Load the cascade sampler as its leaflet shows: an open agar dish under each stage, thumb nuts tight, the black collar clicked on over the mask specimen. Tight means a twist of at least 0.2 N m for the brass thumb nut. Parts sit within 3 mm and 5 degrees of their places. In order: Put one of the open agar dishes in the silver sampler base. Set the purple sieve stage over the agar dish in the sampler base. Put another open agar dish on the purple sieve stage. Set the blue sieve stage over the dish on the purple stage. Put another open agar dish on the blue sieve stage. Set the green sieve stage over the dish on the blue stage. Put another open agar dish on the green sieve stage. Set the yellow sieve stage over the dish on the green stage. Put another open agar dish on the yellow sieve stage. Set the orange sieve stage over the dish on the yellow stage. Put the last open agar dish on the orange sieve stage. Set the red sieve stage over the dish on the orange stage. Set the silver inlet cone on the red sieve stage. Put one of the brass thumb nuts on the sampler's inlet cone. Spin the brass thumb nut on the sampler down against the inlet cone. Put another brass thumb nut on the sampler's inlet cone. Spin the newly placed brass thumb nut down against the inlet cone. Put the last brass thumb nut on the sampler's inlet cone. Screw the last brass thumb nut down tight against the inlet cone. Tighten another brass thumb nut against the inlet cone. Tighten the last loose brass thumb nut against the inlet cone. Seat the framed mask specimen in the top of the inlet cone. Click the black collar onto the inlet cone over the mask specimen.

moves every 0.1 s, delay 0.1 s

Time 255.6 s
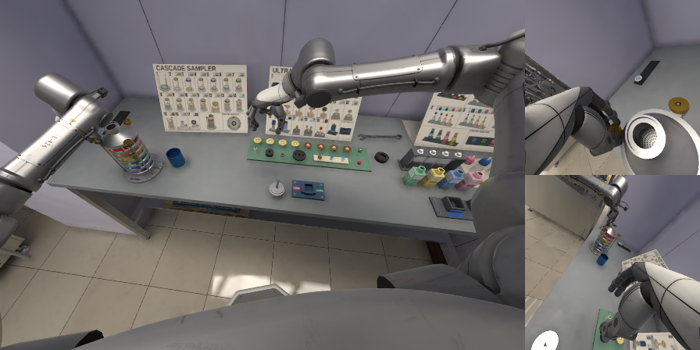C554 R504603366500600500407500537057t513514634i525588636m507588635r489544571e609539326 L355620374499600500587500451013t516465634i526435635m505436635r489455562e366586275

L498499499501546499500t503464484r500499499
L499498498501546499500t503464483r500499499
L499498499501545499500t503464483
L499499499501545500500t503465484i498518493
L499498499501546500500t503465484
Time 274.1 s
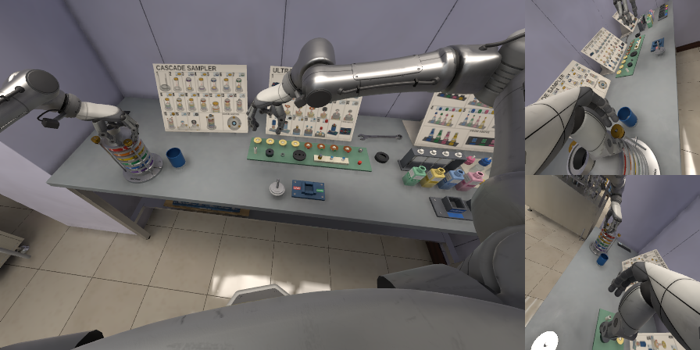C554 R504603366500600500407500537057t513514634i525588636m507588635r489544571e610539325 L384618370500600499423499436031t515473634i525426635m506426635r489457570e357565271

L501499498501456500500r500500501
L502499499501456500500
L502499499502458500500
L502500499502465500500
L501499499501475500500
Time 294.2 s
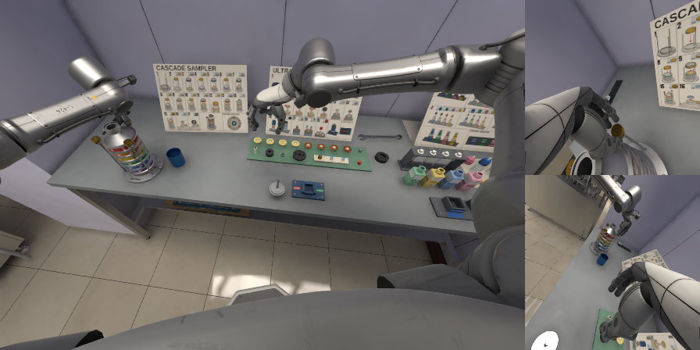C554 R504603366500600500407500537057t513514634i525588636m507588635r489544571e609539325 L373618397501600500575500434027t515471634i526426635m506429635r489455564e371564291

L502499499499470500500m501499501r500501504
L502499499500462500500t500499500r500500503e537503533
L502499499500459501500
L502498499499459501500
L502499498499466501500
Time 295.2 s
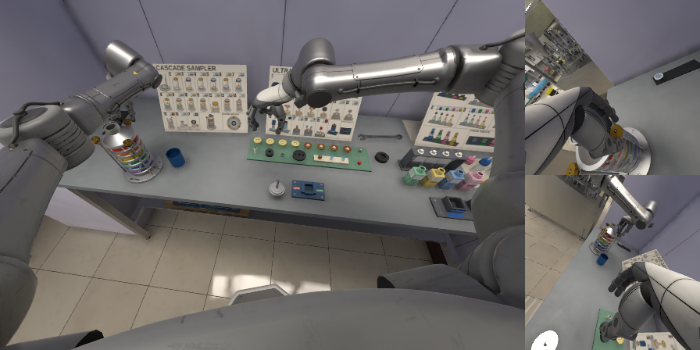C554 R504603366500600500407500537057t513514634i525588636m507588635r489544571e609539325 L373618397500600500597500525030t515472634i525426635m507427636r489457571e400565313

hold
L501499498
Lt500498500i500501500m500502500
L501502497t501494500i500505500m500506500
L500504497t501491500i500508500
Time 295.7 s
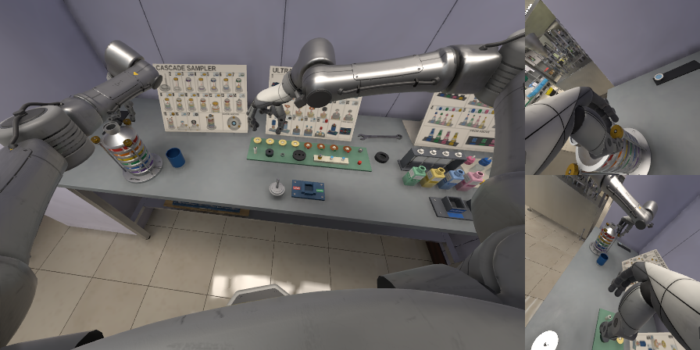C554 R504603366500600500407500537057t513514634i525588636m507588635r489544571e609539325 L373618397500600500597500525030t515472634i525426635m507427636r489457571e401565313

L500503498t501495500i500510500m500506500
Lt500501500i500505500m500506500
Lt501496499i500501500m500501499
Lt502481494i499506497m500506496r500500499
Lt504467488i498512495m499512494r500500497
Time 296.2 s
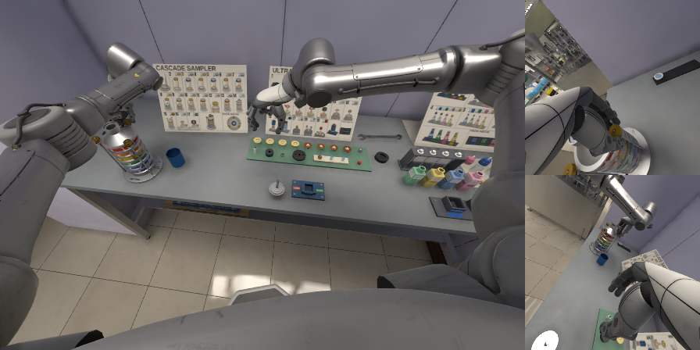C554 R504603366500600500407500537057t513514634i525588636m507588635r489544571e609539325 L372620397500600500597500525020t515470635i526434636m507434636r489457571e401566313

Lt505459482i497517493m499517492
Lt505461483m499517492r500500497
L499499497500501500500t505462483r500500497
L499499497500502500500t504463483r500500497
L499499497500504500500t504463483r500500497
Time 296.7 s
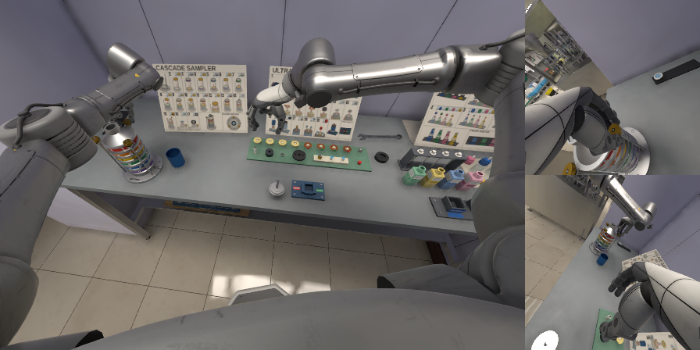C554 R504603366500600500407500537057t513514634i525588636m507588635r489544571e609539325 L373620397500600500597500525016t516466634i525435635m507434635r489457567e401566313

L499499497500510500500t504463483r500499497
L499499497500517500500t504463483r500499497
L499499497500527499500t504463483e465500478
L499499497500534499500t504463483i497518493r500499498
L499499498501538499500t504463483i497519492
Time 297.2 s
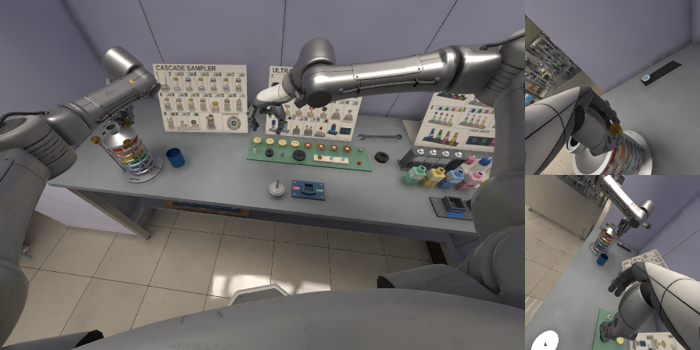C554 R504603366500600500407500537057t513514634i525588636m507588635r489544571e609539325 L373620397500600499600501506015t516466634i525434635m507435635r489456562e390567307

L499499499501539499500t504463483m499513493r500499499
L500499499500539499500t504463483i498520492r500498499e471495475
L500499499500539499500t504463483
L500499499500539499500t504464484
L501499499501537500500t504464484m500512494
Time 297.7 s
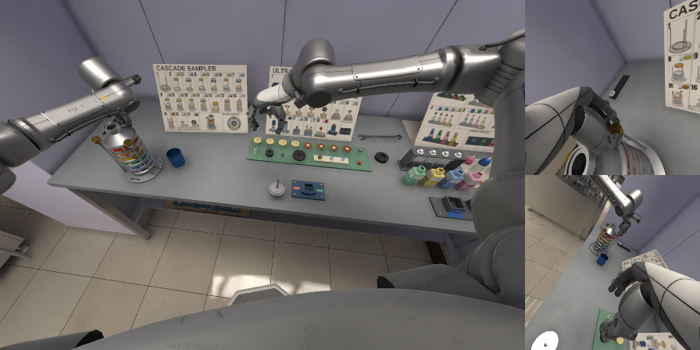C554 R504603367500600500407500537057t513514634i525588636m507588635r489544571e609539326 L373620397500600499577499436014t516465634i526433635m506437634r489453560e372565293

L500498499501531500500t503464484e487493486
L500498500501523499500t503465484
L500498500501513499500t503465484
Lt503465484
Lt503465484i495521492
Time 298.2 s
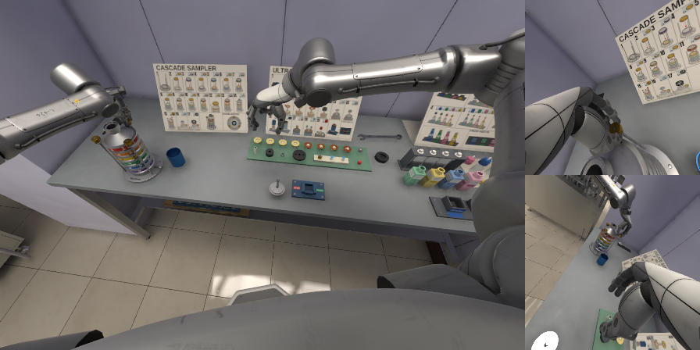C554 R504603367500600500407500537057t513514634i525588636m507588635r489544571e610539326 L373620397500600500540500408013t516465634i527433635m506437634r489453560e365562286

L501498500500501500500t503465484
Lt503465484
L501498499500500500500t502473489i497516494m500509496
L501498499500497500500t500490497i499506498m500503498
L501498500500493500500t500501500i500499500m500500499
L501497499500488500500m500499500
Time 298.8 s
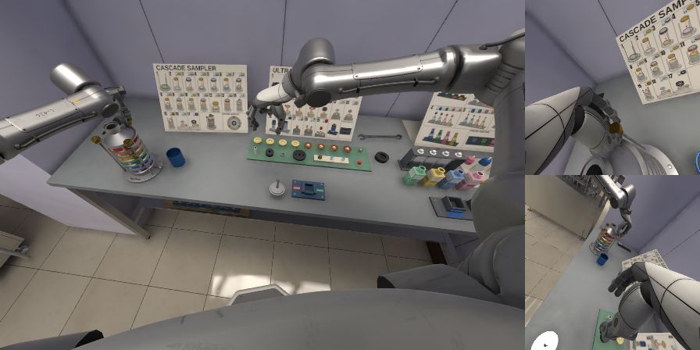C554 R504603366500600500407500537057t513514634i525588636m507588635r489544571e610539326 L373620397500600500542500409015t516466634i527433636m506436634r489453560e365562285

L501496499500484500500
L501495499500482501500t500500499i500499500m500499500
L501495499500481501500t500502500i500497500m500498500
L501496499500481500500t499506499i499494499m500493500r500502503
L502498499500481500500t499506500i499496500m501493501r500503507
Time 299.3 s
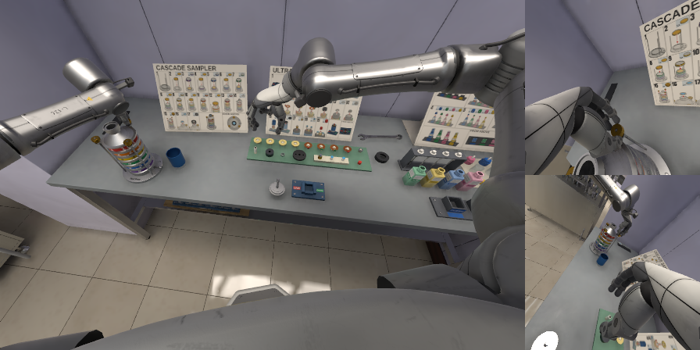C554 R504603366500600500407500537057t513514634i525588636m507588635r489544571e610539325 L372618397500600500568500427021t515469634i527429636m506434634r489453560e369563289

L501499499500481501500t499503500i499498500r500503507
L501499499499478501500r500501506e520501520
L501499499499470500500m500499500r500500504
L502498499500463500500t500499500m500499500r500500503
L502499499500466501500
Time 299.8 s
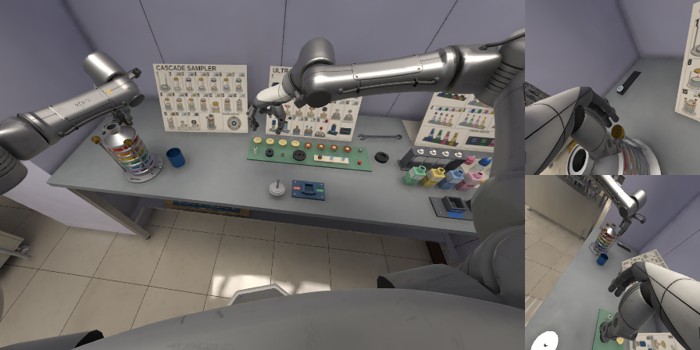C554 R504603366500600500407500537057t513514634i525588636m507588635r489544571e610539325 L372618397501600500591499458030t515473634i526426636m506427635r489456569e377565297

L502499499499475501500
L501500498499487501500r500500501
hold
hold
hold
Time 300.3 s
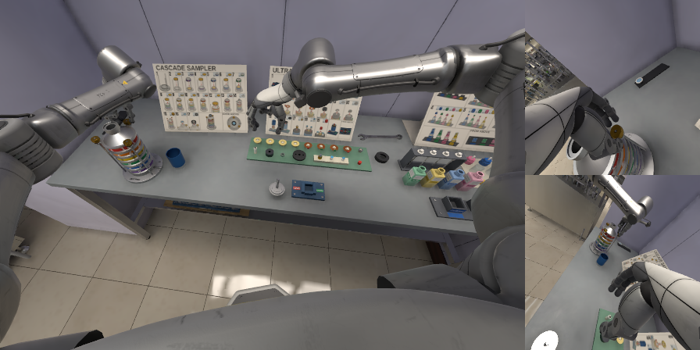C554 R504603366500600500407500537057t513514634i525588636m507588635r489544571e609539325 L372618397500600500600500494030t515473634i526426636m506426635r489456571e387566305

hold
hold
hold
L500499499
hold
hold
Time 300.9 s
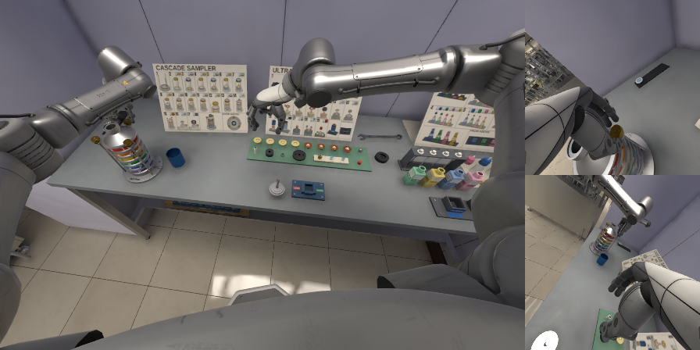C554 R504603366500600500407500537057t513514634i525588636m507588635r489544571e609539325 L373619397500600500600500494030t515473634i526426636m506426635r489456571e388566305

hold
L501501499t500497500i500504500m500503500
L500503499t501494500i500508500m500507500
L500502499t501491500i500510500m500509500
Lt500499500i500506500m500505500
Lt500502500i500505500m500505500
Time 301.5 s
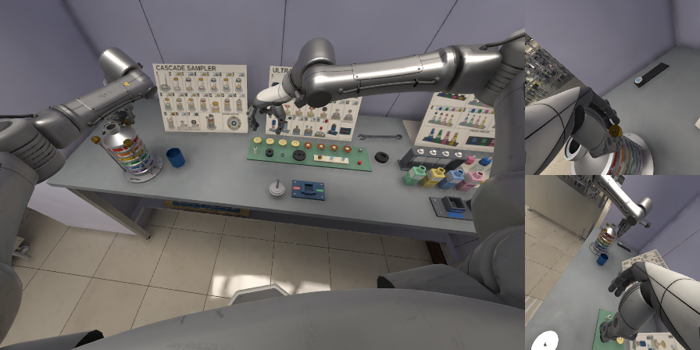C554 R504603366500600500407500537057t513514634i525588636m507588635r489544571e609539325 L372620398500600500600500494020t515469634i526433636m506433635r489456571e388567306

Lt501486496i498507497m500506497r500500499
Lt503471490i497513495m500511494r500500497
Lt504468489i497513495m499511494
Lt503470489r500500497
Lt503468487i498515494m499512494r500500497
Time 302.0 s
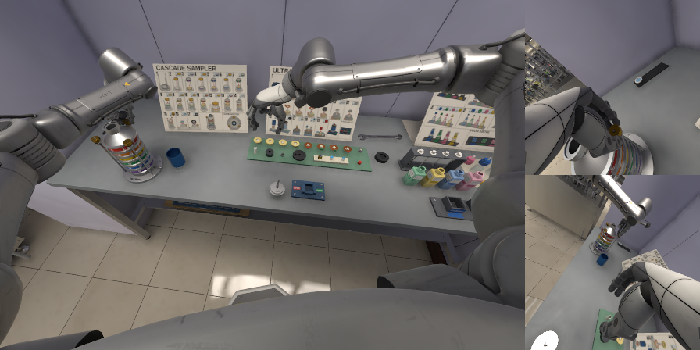C554 R504603366500600500407500537057t513514634i525588636m507588635r489544571e609539325 L373620398500600500600500494016t515468634i525436635m507436634r489456569e388567306

L500499498500501500500t504465485i497517493m500514493r500500497
L500499498500504500500t504464484i497518492m500515492r500500497
L500499498500510500500t504464484r500499497e492497495
L500498498500516500500t504464484r500499497
L499498499500525500500t504465484r500499497
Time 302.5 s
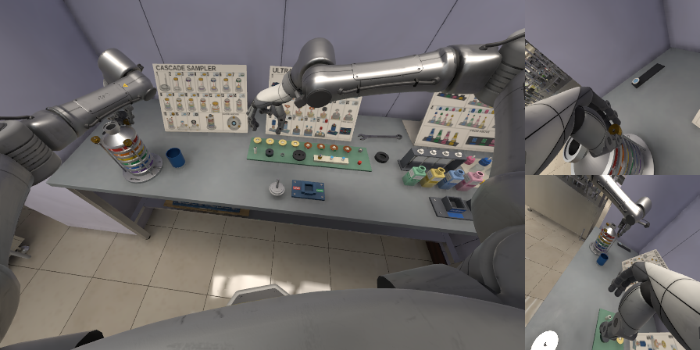C554 R504603366500600500407500537057t513514634i525588636m507588635r489544571e609539325 L373620398500600500599500489015t516467634i526436635m506436634r489456565e386566304

L499498499501533500500t504465484
L499498498501537499500t503465485r500499498
L498498499500537499500t503466485m500515493e476494477
L499498499500537499500t503466485r500499499
L499498499501537500500t503465485
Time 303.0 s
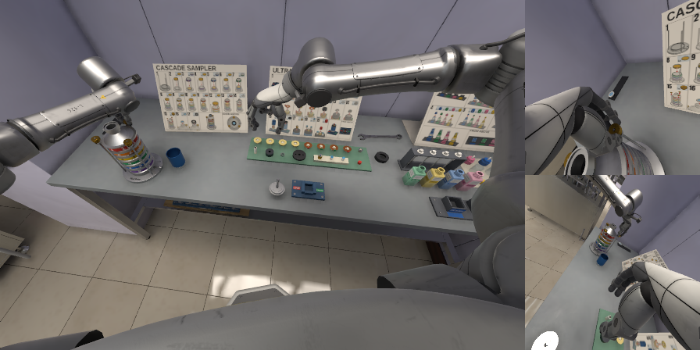C554 R504603366500600500407500537057t513514634i525588636m507588635r489544571e610539326 L373620398500600499576500435013t516466634i527436635m505437634r489454561e372564293

L499498500501531500500t503466485
L499498499501522500500t503465485
L499498500501512499500t503465485i495518493m501513494
Lt503465484
L500498500500502500500t503465484i496519492
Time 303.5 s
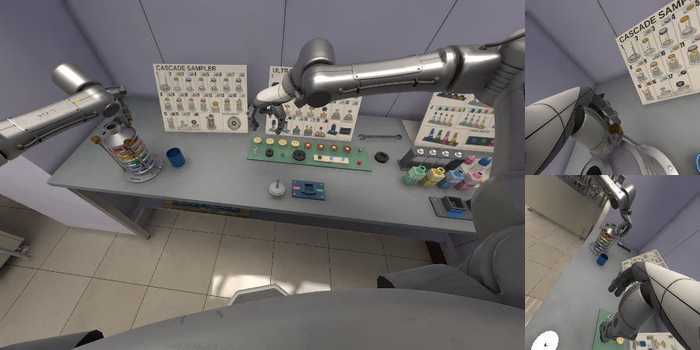C554 R504603367500600500407500537057t513514634i525588636m507588635r489544571e609539326 L373620398500600500540500408014t516466634i526435635m505437634r489454560e366563286

Lt503465485m500513493
Lt503465485
Lt502473490i496515495m500510495
L500498500500497500500t500491498i498505499m501503499
L500498500500493500500t500501500i500499500m501500500
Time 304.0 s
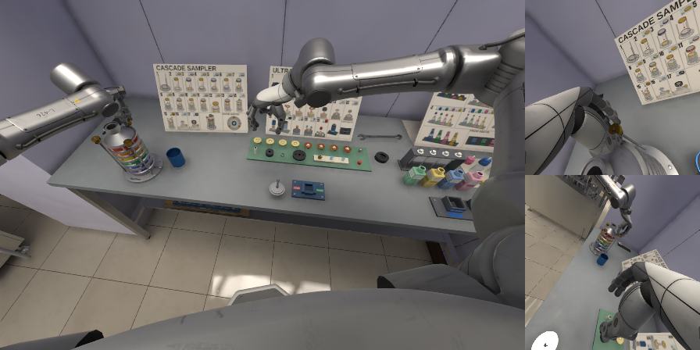C554 R504603367500600500407500537057t513514634i525588636m507588635r489544571e609539326 L373620398500600500539500408014t516466634i526435635m505437634r489454560e366563286

L500497499500488500500m500499500e506499507
L500496499500484500500i500499500m500499500
L501495499500482501500t500499500i500499500m500499500
L501495499500481501500t500501499i500497500m500497500
L501496499500481500500t499504499i500492499m500492500r500501503
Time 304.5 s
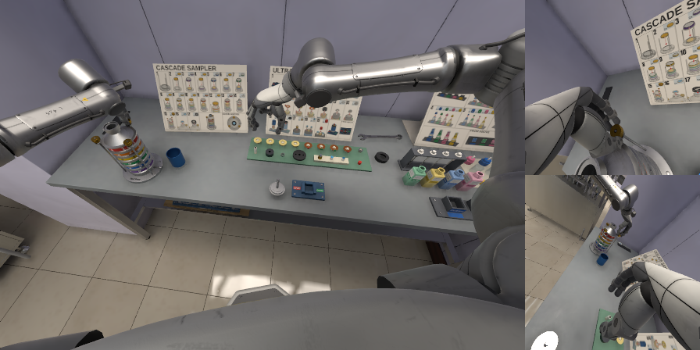C554 R504603366500600500407500537057t513514634i525588636m507588635r489544571e610539325 L373619398500600500560500420019t515470634i527433636m506435635r489454560e368563288

L501498499500481500500t499504500i499494500r500502506
L501499499500480501500t500502500m501495500r500503507
L502500499500478501500r500501506
L501499499499470500500m501499501r500500505e528502526
L501499499499462500500t500499501
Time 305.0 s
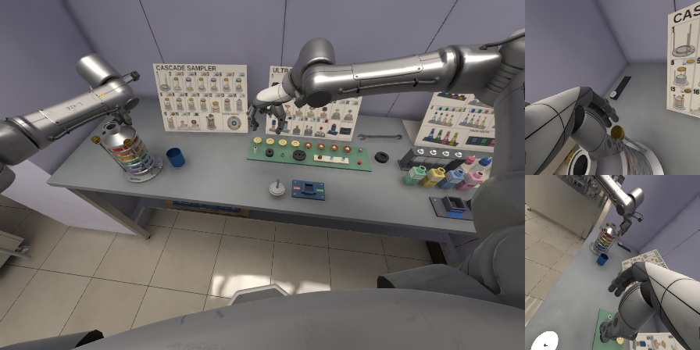C554 R504603366500600500407500537057t513514634i525588636m507588635r489544571e610539325 L373618398500600501585500447030t515473634i526426636m506427635r489457568e375565295

L501498499499458501500r500500502
L502499499499459501500
L502498498500466501500
L502499497500475501500
L500499497499487501500
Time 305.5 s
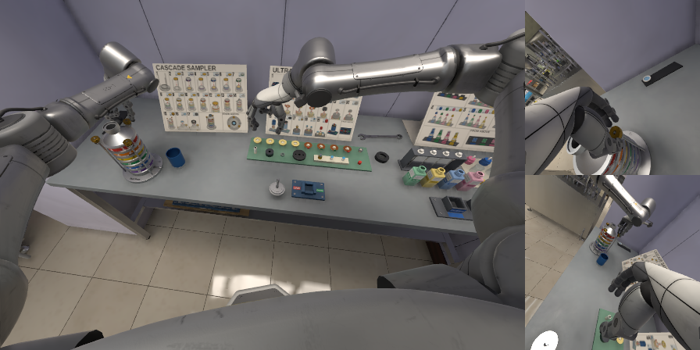C554 R504603366500600500407500537057t513514634i525588636m507588635r489544571e609539325 L372618398501600500600499508030t515472635i526426636m507427636r489456571e395565310

L500499497499496501500
hold
L501499497
hold
hold
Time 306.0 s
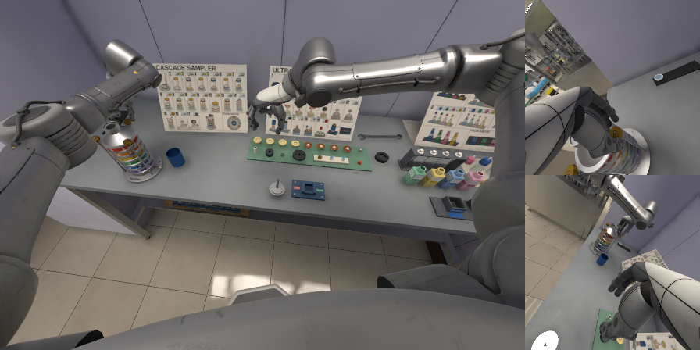C554 R504603366500600500407500537057t513514634i525588636m507588635r489544571e609539325 L372618398500600500597500525030t515472635i526426636m507427636r489456571e402565314

L501499496
hold
hold
hold
L501502496t501495500i500504500m500504500
L501504495t501494500i500508500m500508500
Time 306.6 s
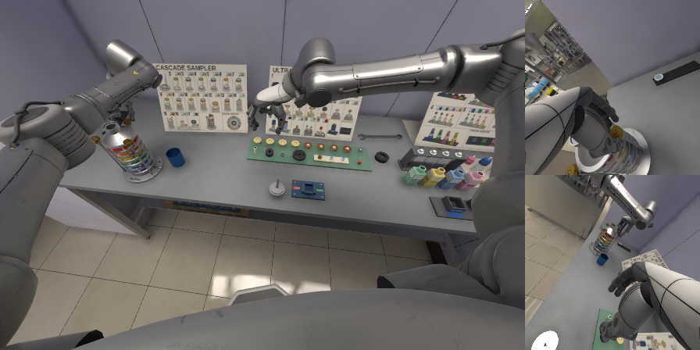C554 R504603366500600500407500537057t513514634i525588636m507588635r489544571e609539325 L372618398500600500597500525030t515472635i526426636m507427636r489456571e401565313

Lt501494500i500510500m500506500
L500501497t500499500i500506500m500506500
L500500497t501492498i499503499m500504499
Lt503477492i498509496m499509495r500500498
Lt504464485i497515493m499515492r500500497
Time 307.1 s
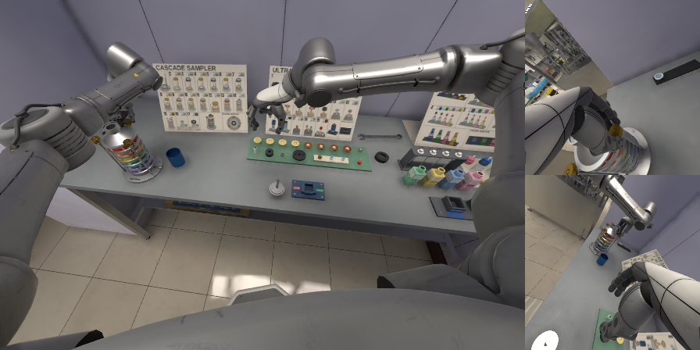C554 R504603366500600500407500537057t513514634i525588636m507588635r489544571e609539325 L372619397500600500597500525019t515469635i526434636m507434636r489456571e401566313

Lt505461482i497518492m499517491r500500497
Lt504462483i497518493r500500497
Lt504463483r500500497
L499499497500502500500t504463483r500500497
L499499497500504500500t504463483r500499497
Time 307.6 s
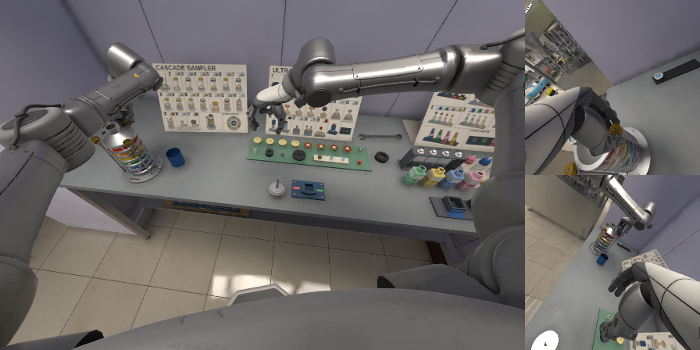C554 R504603366500600500407500537057t513514634i525588636m507588635r489544571e609539325 L373620397500600500597500525016t516467634i525434635m507435635r489456566e400566313

L499499497500509500500t504463483r500499497e489499493
L499499498501516500500t504463483r500499497
L499499498500526499500t504464483m499516492r500499497
L499499498500534499500t504464484
L499499499500538499500t504464484i497520492m499513493r500499499
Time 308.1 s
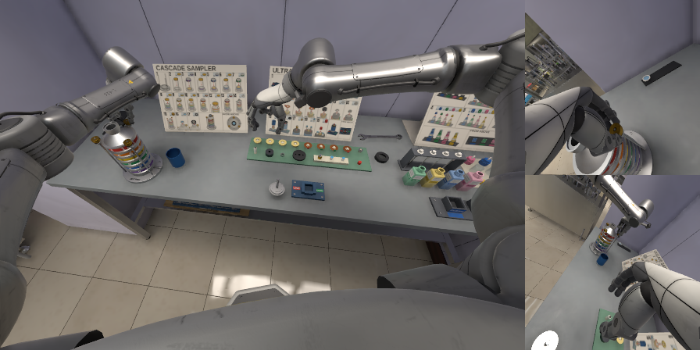C554 R504603366500600500407500537057t513514634i525588636m507588635r489544571e609539325 L373620397500600500600500506015t516466634i525434635m507436634r489455562e389567306

L500498499501538499500t503464484m499511494e467496475
L500498500501539499500t503464484
L500499500500539499500t503464484i498523491m500510495
L501498499500539499500t503464484e478493478
L503498501501538499500t503465484m500503499
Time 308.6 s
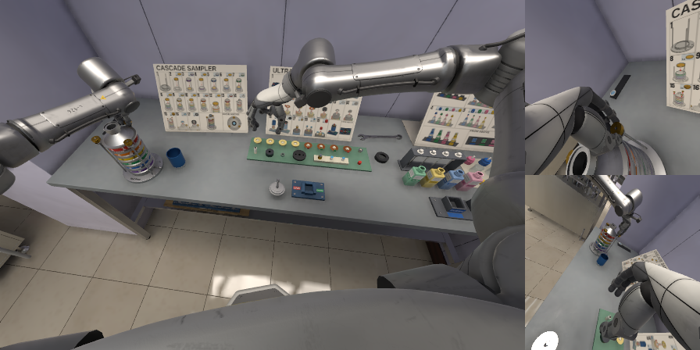C554 R504603367500600500407500537057t513514634i525588636m507588635r489544571e609539326 L372620397500600499582500442013t516465634i525432636m505441633r489454561e372565292

L503498501501531499500t502467485
L503497501501523499500t502469486m500499501
L503498501501513499500t501470487i496522491m501498501
Lt501471488i497521492m501497502
Lt501472488i497522491m501496502
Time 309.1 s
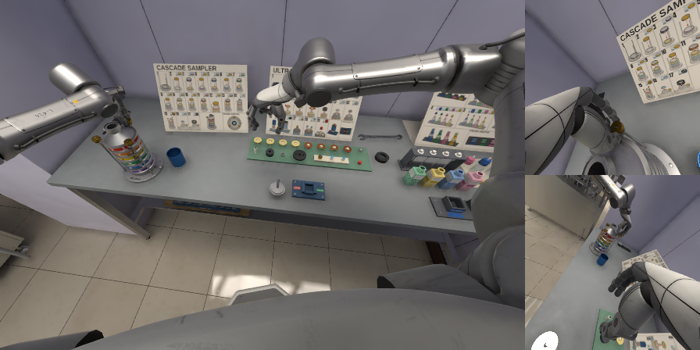C554 R504603367500600500407500537057t513514634i525588636m507588635r489544571e610539326 L372620397500600500540500408009t516463633i526430636m506445631r489454561e365562285

L505498501500501500500t500473489i497524491m501495502
Lt500474489
L505498501500500500500t500480493i497518494m500496502
L504497500500497500500t500493498i498506499m500499501
L503497499500493500500t500501500i499500500m500501500
L503497499500488500500i500499500m500500499
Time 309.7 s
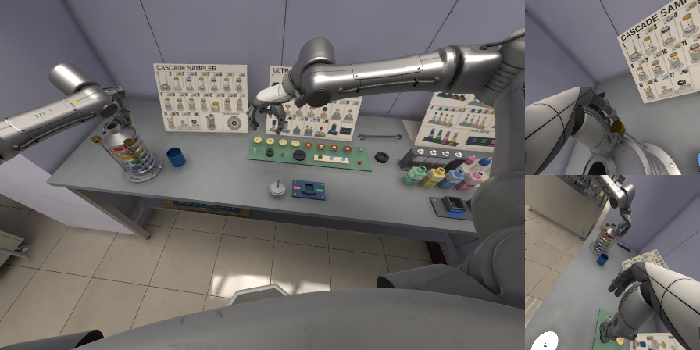C554 R504603367500600500407500537057t513514634i525588636m507588635r489544571e610539326 L372620396500600500541500409011t516464634i526430636m506444632r489454561e365562285

L503496500500483500500m500499500
L504494500500481500500t500500499i500499500m500498500e512500515
L504494501500481500500t500502500i500497500m500497500
L504495501501481500500t499506500i500494500m500489501r500501503
L504497501500481500500t499508500i499496499m501484502r500501506
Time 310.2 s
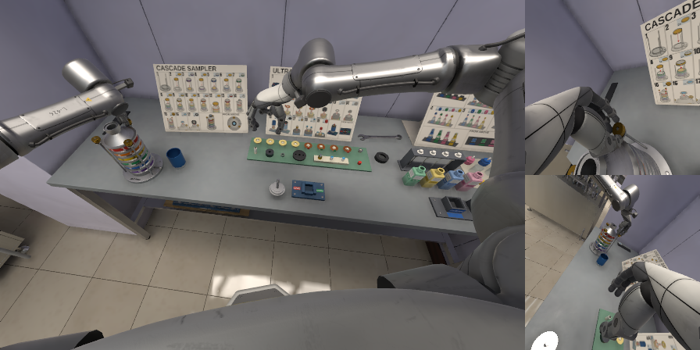C554 R504603366500600500407500537057t513514634i525588636m507588635r489544571e610539326 L372619397501600500568499427017t516467634i526427636m506441632r489454561e368563289

L503499500500481501500t499505500i499499499m501482502r500501506
L501499500500480501500i500502499m501489502r500501506
L501499499500475500500t500499501i500502500m500499501r500501505
L501498499499470500500i500502500m500503501
L501498498499472501500m500504500e529501525
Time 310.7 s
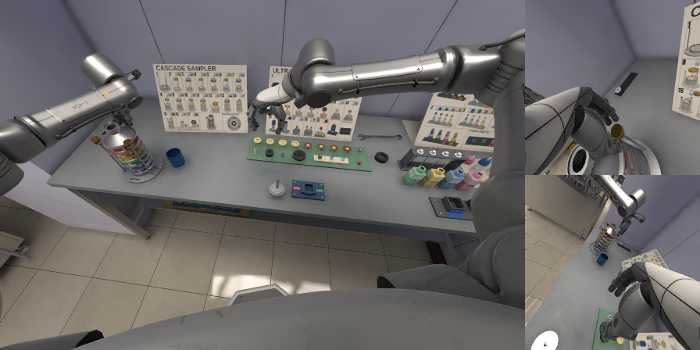C554 R504603366500600500407500537057t513514634i525588636m507588635r489544571e610539325 L373619397501600501591499459032t515473634i526425635m507424635r489456570e376565296

L501498498500479501500
L501498498500488501500
hold
hold
L500499499
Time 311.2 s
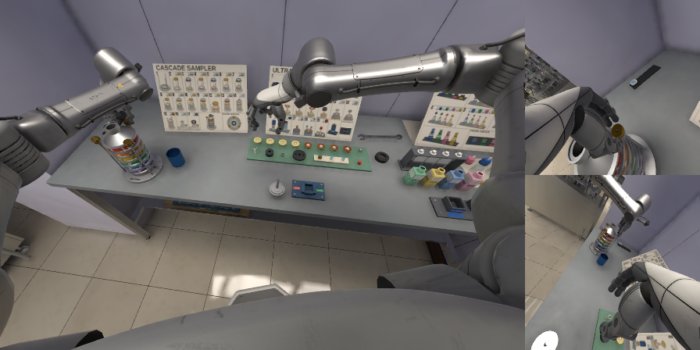C554 R504603366500600500407500537057t513514634i525588636m507588635r489544571e609539325 L373618397500600500599500484030t515472635i526426635m507426635r489456571e383565302

hold
Lt500498500i500502500m500501500
L500502500t501494500i500505500m500505500
L500504501t501491500i500508500m500508500
L500503500t501495500i500505500m500510500
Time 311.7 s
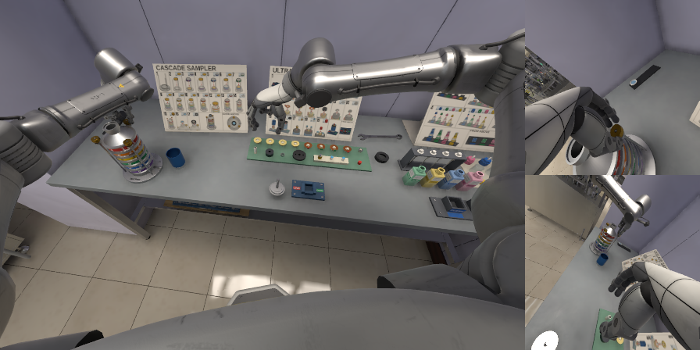C554 R504603366500600500407500537057t513514634i525588636m507588635r489544571e609539325 L373619397500600500599500484023t515469635i526430635m507429635r489456571e384566303

Lt500500499i500505500m500505500
Lt501490497i499503499m500502499
Lt503475492i498510497m499508496r500500498
Lt505462485i497515494m499514493r500500497
Lt505460482i497517493m499516492r500500497
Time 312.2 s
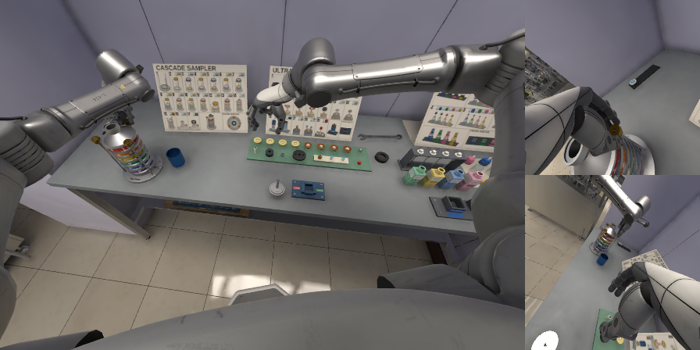C554 R504603366500600500407500537057t513514634i525588636m507588635r489544571e609539325 L373620398500600500599500484017t516467634i525434635m507435635r489456570e385566303

Lt505461482i497518493r500500497
Lt505461483r500500497
Lt505462483r500500497
Lt505461483r500499497
Lt504462483r500499497
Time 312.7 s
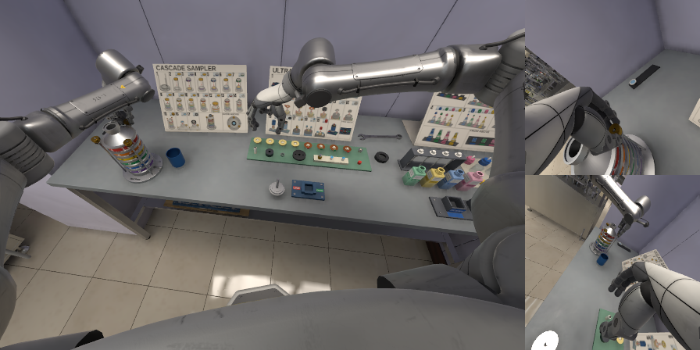C554 R504603366500600500407500537057t513514634i525588636m507588635r489544571e609539326 L373620398500600500599500483015t516466634i525434635m507435635r489456565e384566303

Lt504462483r500499497
Lt504462483r500499497
Lt504463483
L499499499500502500500t504463483r500499499
L499499499500504500500t504463483
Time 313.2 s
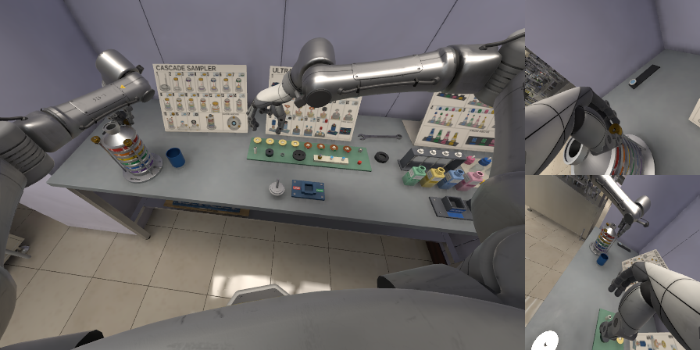C554 R504603366500600500407500537057t513514634i525588636m507588635r489544571e609539326 L373620398500600500599500483015t516466634i525434635m507435635r489454560e384566303

L499499499500509500500t504463483
L499499499500515500500t504463483
L499499499500523500500t504463483
L499499499501530500500t504463483e477495481
L499499499501533500500t504463483
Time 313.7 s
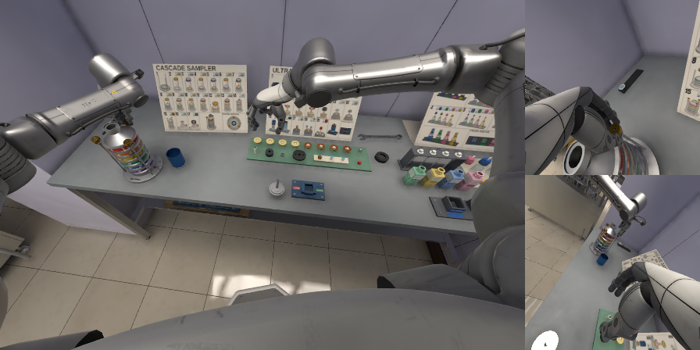C554 R504603366500600500407500537057t513514634i525588636m507588635r489544571e609539325 L373620397500600499592500462015t516465634i525434635m507435635r489454560e379566299

L499499500501534500500t504462483
L499499500500535500500t503463483i497519492
L499499500500534499500t503463483
L499499500501528499500t503463483m500514493
L500498500501521500500t503463484m500512494
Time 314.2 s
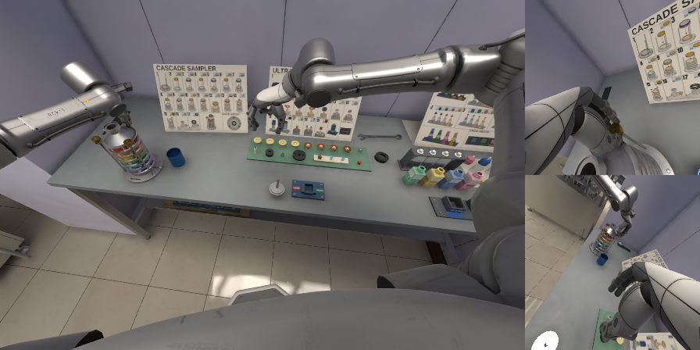C554 R504603367500600500407500537057t513514634i525588636m507588635r489544571e609539326 L372620397500600499551499414014t516466634i525433635m506438634r489454560e368563288

L503498501501512500500t503463483i497520492m499509495
L503498501t503464484m499507496
Lt502464484
Lt502464484m500506497
Lt501473490i498515495m500504498
L503498501500497500500t500490497i499505498m500501499
